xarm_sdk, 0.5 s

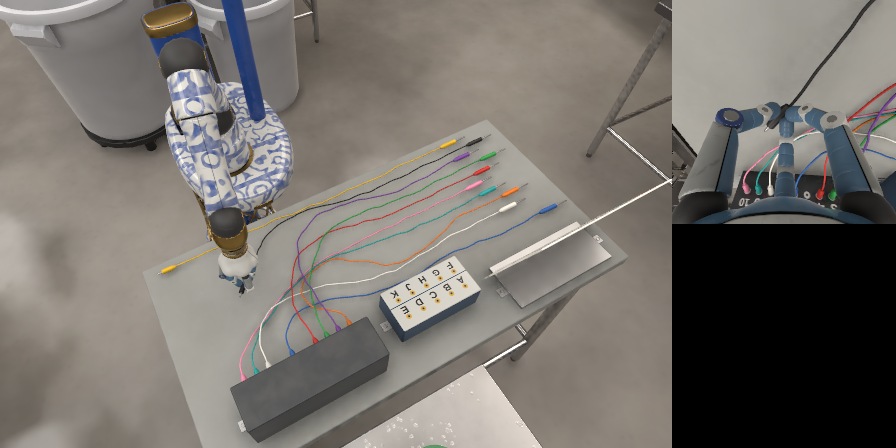R 468 -108 933, 4 -6 -100, 49 87 -3, 5, tips 0 -13 145, 6 7 143, -5 7 143. Base. Camera 1084 -131 2007, -51 24 -83, 47 88 -4
arm.set_servo_cartesian([468.5, -107.8, 933.3, -178.1, 3.8, 150.7])
arm.set_gripper_position(31)
arm.move_thumb(0.0, -13.4, 145.4)
arm.move_index(6.3, 6.9, 143.4)
arm.move_middle(-5.5, 7.1, 143.1)
base.move(0.0, 0.0, 0.0)

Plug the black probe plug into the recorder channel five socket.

arm.set_servo_cartesian([575.1, -50.9, 934.4, -179.0, 9.1, 181.2])
arm.set_gripper_position(70)
arm.move_thumb(0.0, 10.6, 130.9)
arm.move_index(-8.2, -13.2, 128.9)
arm.move_middle(6.9, -14.0, 128.6)
base.move(-0.1, 0.0, 0.0)
